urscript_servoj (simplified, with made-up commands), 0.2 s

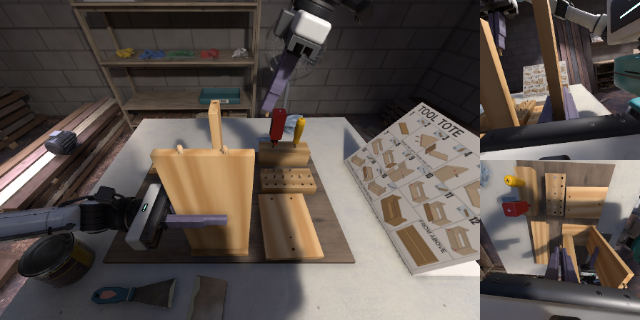R joints 128 19 -116 67 -41 81 136, 536 -63 343, 3 31 -95, -100 10 0, 6. L joints 75 63 -111 115 14 42 46, 354 37 188, 0 -100 1, -100 0 0, 15. Torso joints 314. Base. Head 0 43. Camera 153 0 528, 73 0 -68, 0 -100 0
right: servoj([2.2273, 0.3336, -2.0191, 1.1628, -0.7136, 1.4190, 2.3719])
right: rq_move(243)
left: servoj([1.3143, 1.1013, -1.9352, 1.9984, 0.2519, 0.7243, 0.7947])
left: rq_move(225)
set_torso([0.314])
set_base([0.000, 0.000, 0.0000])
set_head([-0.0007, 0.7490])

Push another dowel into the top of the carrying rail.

right: servoj([2.2476, 0.1980, -1.9644, 1.0147, -0.6713, 1.5087, 2.3761])
right: rq_move(255)
left: servoj([1.3162, 1.1015, -1.9365, 1.9988, 0.2501, 0.7229, 0.7970])
left: rq_move(255)
set_head([0.0018, 0.7487])
